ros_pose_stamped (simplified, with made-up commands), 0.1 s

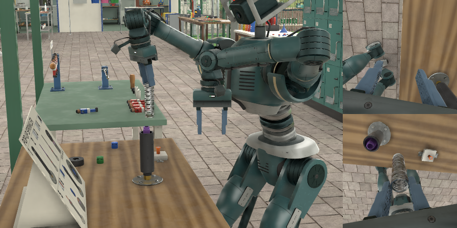R 426 -76 316, -21 -1 -98, 0 -100 1, 31. L 362 200 202, 1 0 -100, 85 -52 1, 60. Base. Camera 1274 1575 608, -48 -85 -21, -87 49 -1
right_pose: {position: {x: 0.4261, y: -0.0763, z: 0.3164}, orientation: {x: 0.994, y: 0.000, z: -0.105, w: 0.004}}
right_gripper: {position: 0.0308}
left_pose: {position: {x: 0.3616, y: 0.2005, z: 0.2016}, orientation: {x: 0.873, y: 0.488, z: 0.004, w: 0.001}}
left_gripper: {position: 0.0595}
base: {forward: 0.0000, left: 0.0000, turn_left: 0.000}

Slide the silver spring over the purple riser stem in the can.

right_pose: {position: {x: 0.4532, y: -0.0351, z: 0.3286}, orientation: {x: 0.995, y: 0.000, z: -0.103, w: 0.003}}
right_gripper: {position: 0.0260}
left_pose: {position: {x: 0.3615, y: 0.2006, z: 0.2017}, orientation: {x: 0.873, y: 0.488, z: 0.004, w: 0.003}}
base: {forward: -0.0002, left: 0.0000, turn_left: 0.000}
